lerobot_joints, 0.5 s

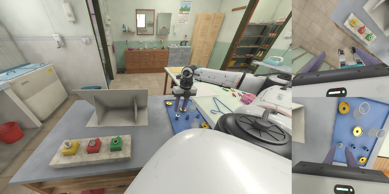R joints 86 111 -90 104 -89 87 39, 252 -590 102, 0 1 -100, -72 -70 0, 39. L joints 141 23 -111 83 -45 98 -126, 426 112 392, 0 0 -100, 0 -100 0, 128. Torso joints 369. Base. Head -52 34. Camera 125 -69 536, 51 -65 -57, -78 -62 0
{"right_j1.pos": 86.0, "right_j2.pos": 111.1, "right_j3.pos": -89.6, "right_j4.pos": 104.4, "right_j5.pos": -89.0, "right_j6.pos": 86.6, "right_j7.pos": 39.1, "right_grip.pos": 30, "left_j1.pos": 140.7, "left_j2.pos": 22.6, "left_j3.pos": -111.5, "left_j4.pos": 82.8, "left_j5.pos": -44.8, "left_j6.pos": 97.7, "left_j7.pos": -125.8, "left_grip.pos": 100, "t1.pos": 368.7, "forward.pos": 0.0, "left.pos": 0.0, "turn_left.pos": 0.0, "pan.pos": -51.6, "tilt.pos": 34.4}

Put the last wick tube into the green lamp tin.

{"right_j1.pos": 85.2, "right_j2.pos": 110.9, "right_j3.pos": -91.0, "right_j4.pos": 104.6, "right_j5.pos": -89.6, "right_j6.pos": 84.3, "right_j7.pos": 39.5, "right_grip.pos": 30, "left_j1.pos": 140.7, "left_j2.pos": 22.6, "left_j3.pos": -111.5, "left_j4.pos": 82.6, "left_j5.pos": -44.8, "left_j6.pos": 97.8, "left_j7.pos": -125.8, "left_grip.pos": 100, "t1.pos": 368.2, "forward.pos": 0.0, "left.pos": 0.0, "turn_left.pos": 0.0, "pan.pos": -51.5, "tilt.pos": 34.4}
